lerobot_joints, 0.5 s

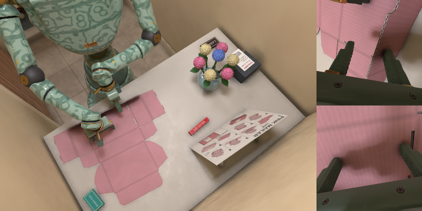R joints 51 6 -64 53 73 -94 56, 500 -75 15, 1 0 -100, 25 -97 0, 99. L joints 30 11 -65 99 41 -114 23, 412 33 72, 45 8 -89, -87 -18 -46, 51. Torso joints 440. Base. Camera 859 107 1148, -34 10 -94, 31 95 -1
{"right_j1.pos": 50.5, "right_j2.pos": 5.9, "right_j3.pos": -64.1, "right_j4.pos": 53.5, "right_j5.pos": 72.7, "right_j6.pos": -93.7, "right_j7.pos": 55.9, "right_grip.pos": 90, "left_j1.pos": 30.4, "left_j2.pos": 11.1, "left_j3.pos": -64.6, "left_j4.pos": 99.0, "left_j5.pos": 40.7, "left_j6.pos": -114.1, "left_j7.pos": 23.1, "left_grip.pos": 46, "t1.pos": 439.6, "forward.pos": 0.0, "left.pos": 0.0, "turn_left.pos": 0.0}

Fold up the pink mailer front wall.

{"right_j1.pos": 50.3, "right_j2.pos": 5.0, "right_j3.pos": -64.3, "right_j4.pos": 50.3, "right_j5.pos": 72.0, "right_j6.pos": -91.4, "right_j7.pos": 53.2, "right_grip.pos": 91, "left_j1.pos": 35.2, "left_j2.pos": 11.0, "left_j3.pos": -67.4, "left_j4.pos": 87.5, "left_j5.pos": 37.9, "left_j6.pos": -100.7, "left_j7.pos": 17.7, "left_grip.pos": 46, "t1.pos": 438.9, "forward.pos": -0.2, "left.pos": 0.1, "turn_left.pos": 0.0}
